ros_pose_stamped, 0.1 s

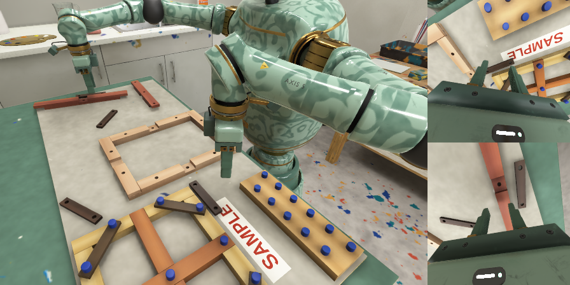R 650 -275 71, -1 0 -100, -7 -100 0, 41. L 382 321 110, 0 0 -100, 40 92 0, 46. Base. Camera 555 671 454, -31 -74 -60, -93 37 1
right_pose: {position: {x: 0.6496, y: -0.2748, z: 0.0710}, orientation: {x: -0.999, y: 0.034, z: 0.004, w: 0.002}}
right_gripper: {position: 0.0411}
left_pose: {position: {x: 0.3821, y: 0.3210, z: 0.1098}, orientation: {x: 0.202, y: 0.979, z: 0.001, w: 0.001}}
left_gripper: {position: 0.0457}
base: {forward: 0.0000, left: 0.0000, turn_left: 0.000}

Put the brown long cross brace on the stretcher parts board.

right_pose: {position: {x: 0.6616, y: -0.2862, z: 0.0543}, orientation: {x: -1.000, y: 0.013, z: 0.000, w: 0.004}}
left_pose: {position: {x: 0.3820, y: 0.3209, z: 0.1098}, orientation: {x: 0.202, y: 0.979, z: 0.001, w: 0.001}}
base: {forward: 0.0000, left: 0.0000, turn_left: -0.001}
